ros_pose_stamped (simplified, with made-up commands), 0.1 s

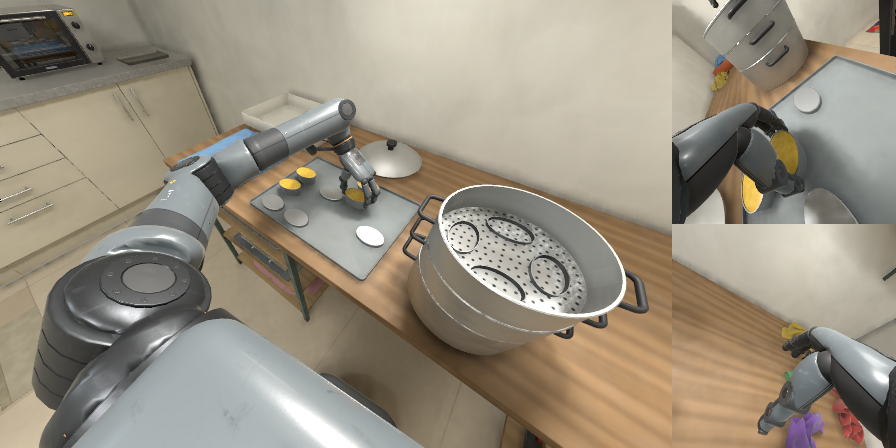R 400 -441 309, 0 0 -100, 90 -43 1, 96, tips 17 -13 122, 29 106 123, 6 107 125, -18 107 121. L 591 236 45, 0 -1 -100, 16 99 -1, 70, tips 17 -3 124, 27 -89 125, 6 -90 124, -13 -41 57. Base. Camera 119 39 503, 57 32 -76, 49 -87 0
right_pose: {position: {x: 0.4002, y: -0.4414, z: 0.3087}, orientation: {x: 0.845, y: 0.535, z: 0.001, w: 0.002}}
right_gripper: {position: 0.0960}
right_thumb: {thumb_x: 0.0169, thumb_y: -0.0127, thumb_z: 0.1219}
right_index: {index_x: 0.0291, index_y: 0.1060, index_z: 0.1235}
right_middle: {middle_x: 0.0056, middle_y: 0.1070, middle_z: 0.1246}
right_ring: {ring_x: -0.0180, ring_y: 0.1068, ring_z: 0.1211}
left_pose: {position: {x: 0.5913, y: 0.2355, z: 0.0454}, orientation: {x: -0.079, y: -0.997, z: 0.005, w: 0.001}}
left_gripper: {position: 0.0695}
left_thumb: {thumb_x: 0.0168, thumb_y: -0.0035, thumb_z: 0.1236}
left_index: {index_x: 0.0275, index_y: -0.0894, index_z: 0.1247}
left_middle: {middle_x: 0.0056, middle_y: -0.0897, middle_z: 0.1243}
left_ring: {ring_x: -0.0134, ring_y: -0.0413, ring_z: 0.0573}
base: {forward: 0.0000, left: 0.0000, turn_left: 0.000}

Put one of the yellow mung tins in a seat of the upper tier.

right_pose: {position: {x: 0.3997, y: -0.4418, z: 0.3087}, orientation: {x: 0.845, y: 0.535, z: 0.002, w: 0.002}}
right_thumb: {thumb_x: 0.0168, thumb_y: -0.0127, thumb_z: 0.1219}
left_pose: {position: {x: 0.5864, y: 0.2175, z: 0.0785}, orientation: {x: -0.079, y: -0.997, z: 0.005, w: 0.002}}
left_gripper: {position: 0.0548}
left_thumb: {thumb_x: 0.0176, thumb_y: -0.0158, thumb_z: 0.1237}
left_index: {index_x: 0.0276, index_y: -0.0835, index_z: 0.1250}
left_middle: {middle_x: 0.0056, middle_y: -0.0821, middle_z: 0.1237}
left_ring: {ring_x: -0.0134, ring_y: -0.0422, ring_z: 0.0564}
